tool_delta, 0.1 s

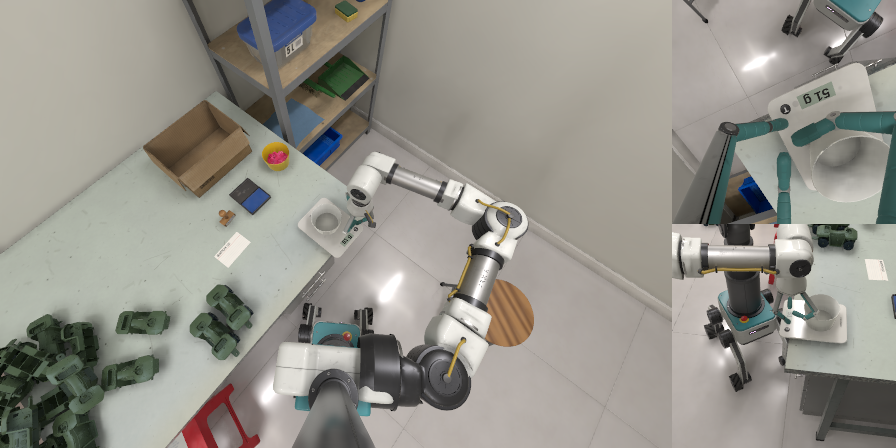R 75 945 367, 0 100 0, -100 0 8, 9, tips 0 0 199, 14 8 146, -14 8 146. Camera 1014, 0 93 36, 100 0 0

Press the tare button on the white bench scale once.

R500500507500500500501t500500500i500500500m500500500
